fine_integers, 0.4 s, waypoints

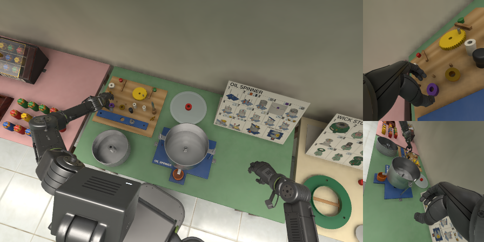R 424 -328 1148, 0 0 -100, 49 87 0, 28, tips 13 19 104, 18 60 106, 3 60 105, -11 60 102, -23 62 92. L 463 506 850, 0 0 -100, -93 -38 0, 46, tips 13 -11 104, 20 -69 105, 6 -69 105, -9 -33 55, -18 -33 50. Base. Camera 159 -107 2055, 33 15 -93, 50 -86 3
42423,-32814,114768,-7989,-30368,-19,2819,1257,1919,10424,1799,6007,10581,311,5989,10485,-1088,5975,10224,-2291,6200,9167,46295,50634,85045,26056,-17470,32,4585,1263,-1054,10430,1974,-6873,10542,560,-6924,10498,-852,-3340,5540,-1826,-3305,5015,0,0,0

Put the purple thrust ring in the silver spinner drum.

42336,-32882,114832,-7835,-30400,-107,2892,1270,1921,10425,1802,6001,10583,314,6009,10467,-1090,5947,10215,-2362,6271,9156,46295,50634,84045,26327,-17172,-16,4586,1275,-1023,10432,1977,-6854,10541,563,-7007,10489,-795,-3303,5559,-1808,-3312,5011,3,-25,0
